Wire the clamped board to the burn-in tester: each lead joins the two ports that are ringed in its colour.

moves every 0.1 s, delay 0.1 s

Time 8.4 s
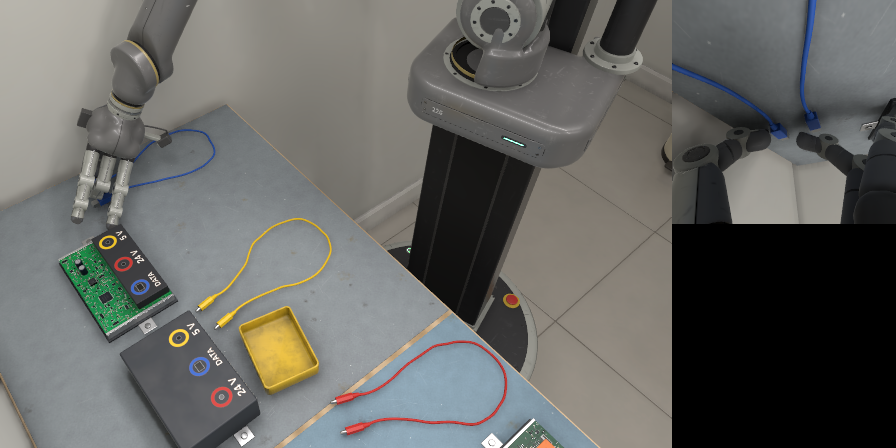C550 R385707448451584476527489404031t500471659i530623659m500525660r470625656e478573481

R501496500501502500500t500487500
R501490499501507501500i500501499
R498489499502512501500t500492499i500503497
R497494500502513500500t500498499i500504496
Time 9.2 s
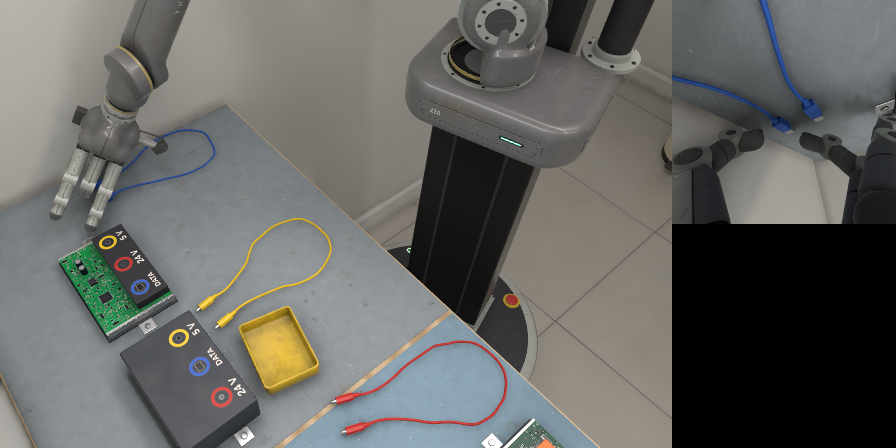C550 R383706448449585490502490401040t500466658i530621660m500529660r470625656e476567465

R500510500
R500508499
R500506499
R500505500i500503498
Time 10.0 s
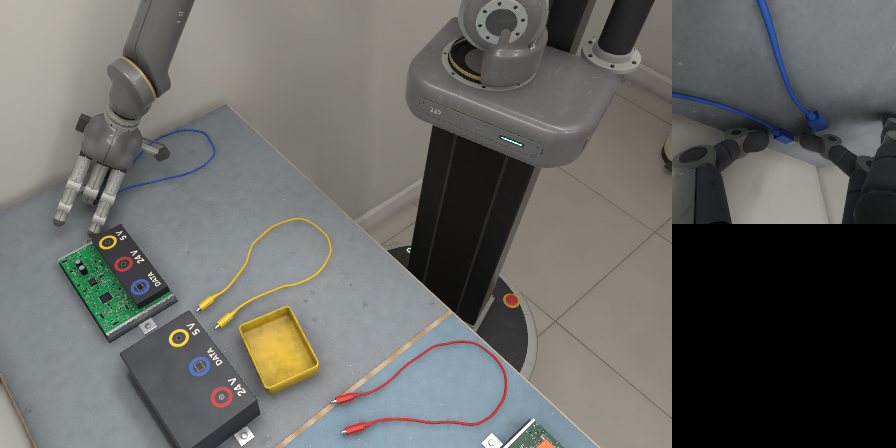C550 R383710449448585490503490401036t500470657i530625657m500529660r470625656e475570466

Rt500503501i500501500m500495500
R501504499t500504501i500499501
R501505498m500495500
Rt500503501m500495500
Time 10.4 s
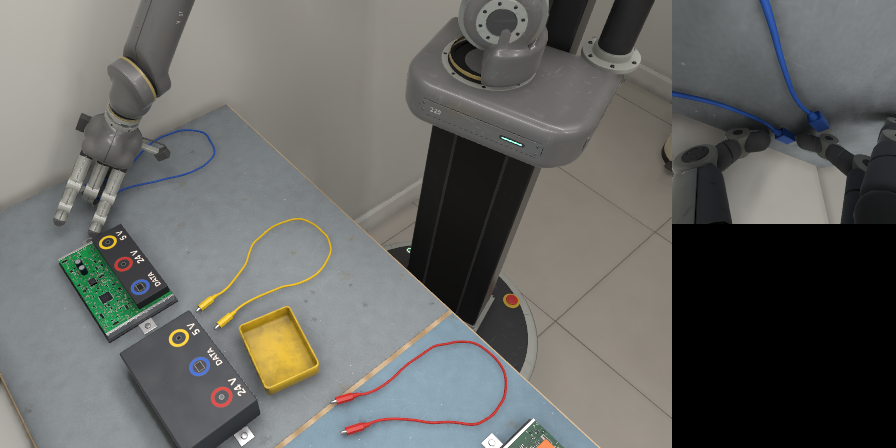C550 R383710449448585491503491400030t500472657i530625657m500525660r470625656e475570465

Rm500495500
Rt500503501m500495500
Rt500504500m500495500
R500504497m500495500
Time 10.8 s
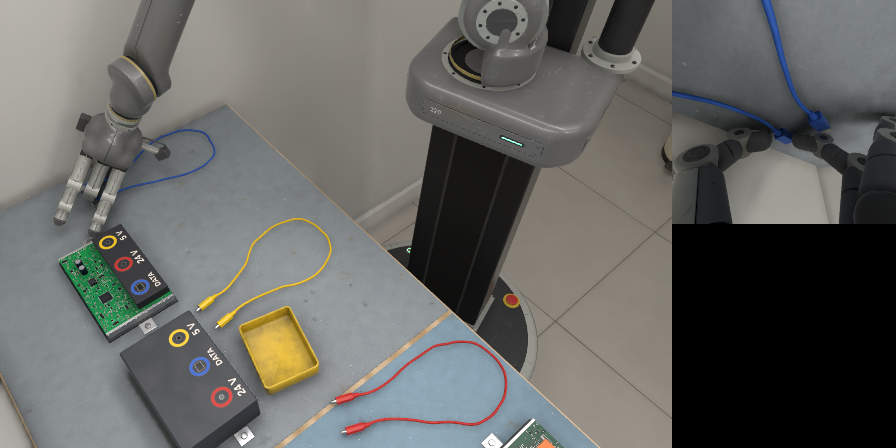C550 R383710449448585490503490400023t500473657i530623659m500519660r470625656e475570466

Rt500504500m500495500
R501502498t500504501m500495500
Rt500504501m500495500
R500502498t500504498i500502498m500493496r500498502
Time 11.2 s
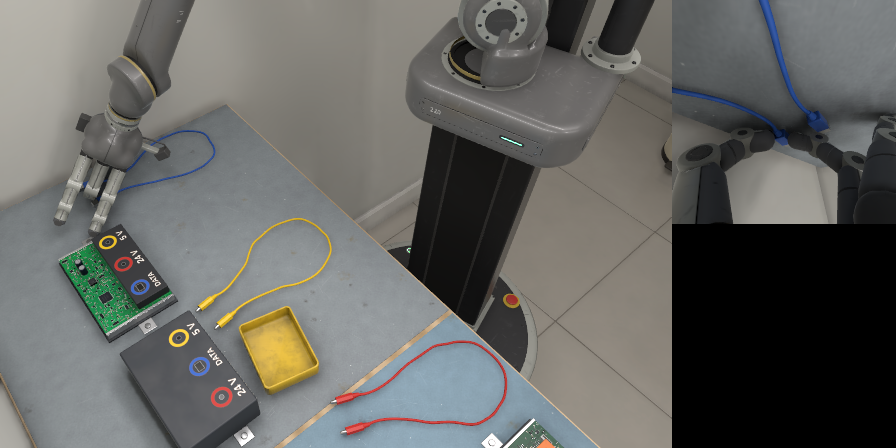C550 R383710449449585490503490401013t500477658i530622660m500514661r470625656e475570466

Rt500511494i500499501m500481487r500494505
R500501499t500518488i500495504m500471477r500493506
R500499499t500519488i500492506m500472478r500492506
R500496499t500523486i500491507m500470478r500492506
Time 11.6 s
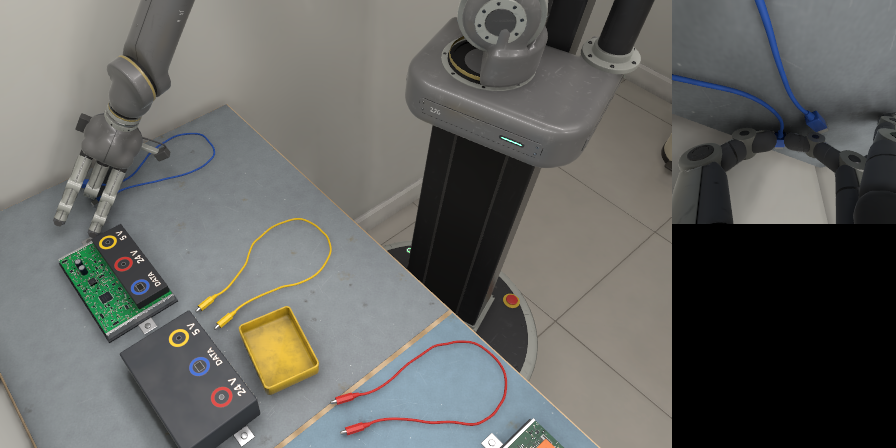C550 R383709448449585489503489401008t500479657i530619662m500510658r470618662e475570467

R501493500m500469478r500492506
R501490500t500521487i500492506m500471480r500492505
R502488497t500518489i500492505m500474483r500492505
R503489495t500514491i500492505m500479487r500492505
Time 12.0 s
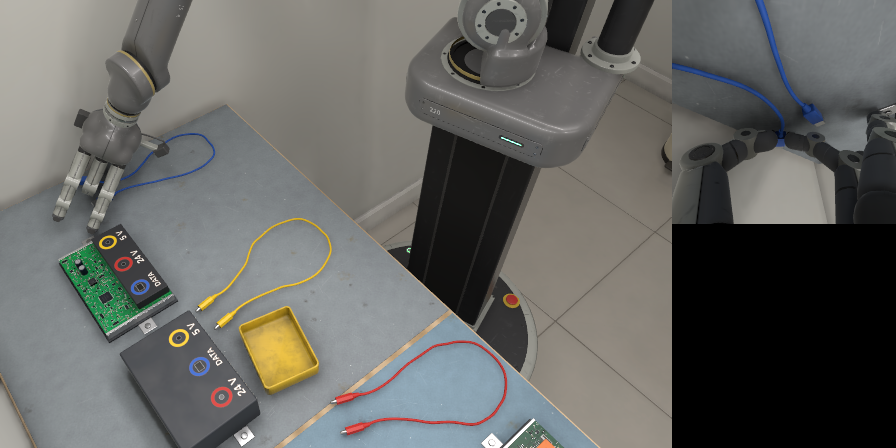C550 R384705448448585490503490401008t500480658i530609669m500511660r470608669e476566465

R504494496t500511493i500492505m500484490r500492505
R501497498i500493504m500485491r500492504
Ri500496502r500492504
hold
